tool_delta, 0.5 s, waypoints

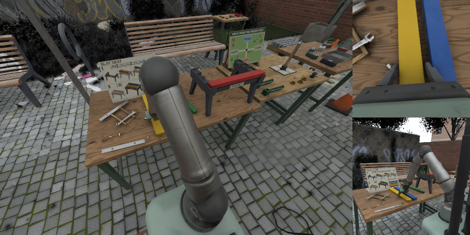R -155 655 597, -21 83 52, 93 0 38, 71. Camera 679, 0 75 67, 100 0 0

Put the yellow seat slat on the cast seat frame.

R499500502500500500477
